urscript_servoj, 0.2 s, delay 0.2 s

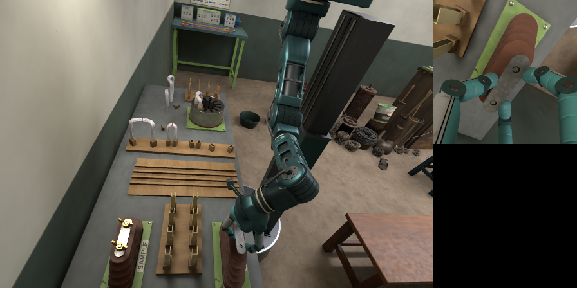R joints -87 46 55 -40 -90 -106, 176 542 143, 1 -1 -100, -99 -17 -1, 41, tips 0 -19 154, 29 17 153, -29 17 152. Torso joints 760. Base. Camera 299 848 699, -2 -77 -64, -98 -10 16
servoj([-1.5268, 0.7950, 0.9555, -0.6927, -1.5768, -1.8533])
rq_move(184)
set_thumb([0.000, -0.019, 0.154])
set_index([0.029, 0.017, 0.153])
set_middle([-0.029, 0.017, 0.152])
set_torso([0.760])
set_base([0.000, 0.000, 0.0000])

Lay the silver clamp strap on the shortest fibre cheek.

servoj([-1.5270, 0.7946, 0.9266, -0.6928, -1.5537, -1.8346])
rq_move(210)
set_thumb([0.000, -0.008, 0.149])
set_index([0.026, 0.015, 0.152])
set_middle([-0.027, 0.016, 0.152])
